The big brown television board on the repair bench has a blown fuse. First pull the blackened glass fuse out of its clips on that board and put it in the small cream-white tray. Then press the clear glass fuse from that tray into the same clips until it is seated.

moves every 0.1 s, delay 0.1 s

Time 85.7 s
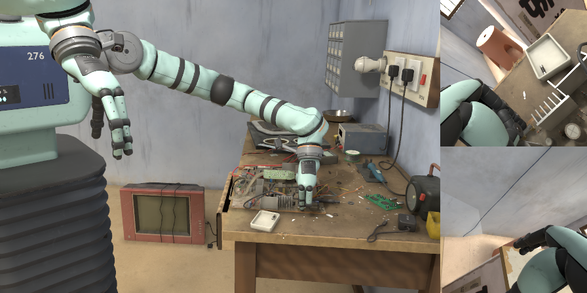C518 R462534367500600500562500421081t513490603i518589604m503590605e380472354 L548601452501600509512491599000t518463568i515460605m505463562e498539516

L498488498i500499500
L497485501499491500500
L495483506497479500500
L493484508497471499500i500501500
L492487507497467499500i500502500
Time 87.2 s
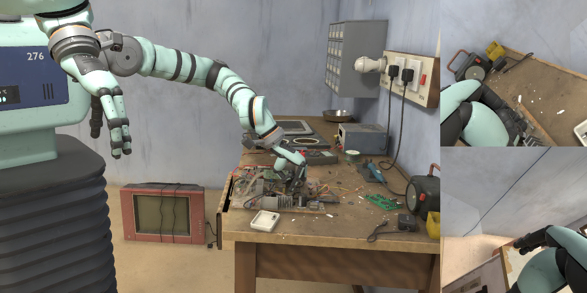C518 R461534367500600500562500421081t513490603i518589604m503590605e380472354 L541590453500600500402500521000t518463567i515461604m505463562e494531529

L498498500500498500500
hold
Li500498501m500504499
L499499500i503490502m500503491
Li503490502
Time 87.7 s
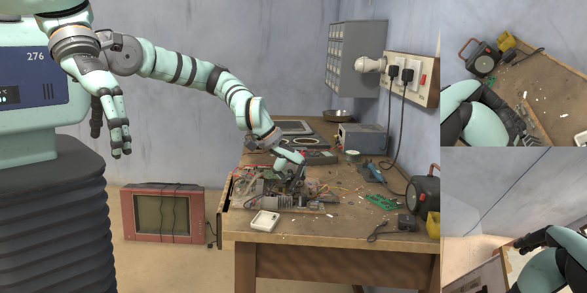C518 R461534367500600500562500421081t513490603i518589604m503590605e380472354 L541589453501600500401501511000t518463567i514459605m505464562e495533527

Li502490502
Li501490502
Li500490502
Li500490501
Li500490500
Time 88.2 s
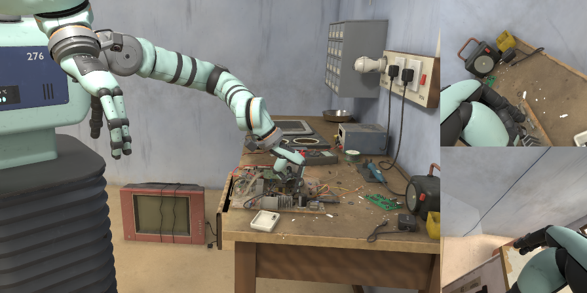C518 R461534367500600500562500421081t513490603i518589604m503590605e380472354 L541589453500600500401500512000t518463567i517445608m505466554e495533527

Li501490500
Li501490500
Li501490500
Li500490500
Li500490499
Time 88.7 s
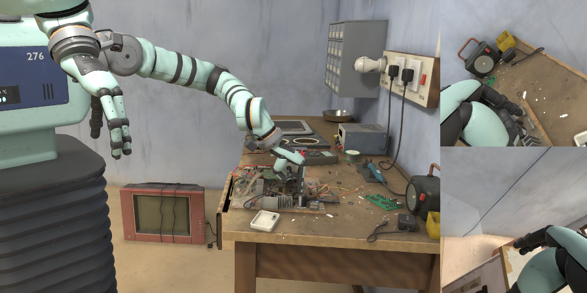C518 R461534367500600500562500421081t513490603i518589604m503590605e380472354 L541589453500600500401500512000t518463567i518437609m505466554e495533527

Li500490499
L500503503i501490498
L501510506i501490498
L501514507i501491498
L501514506500499501500
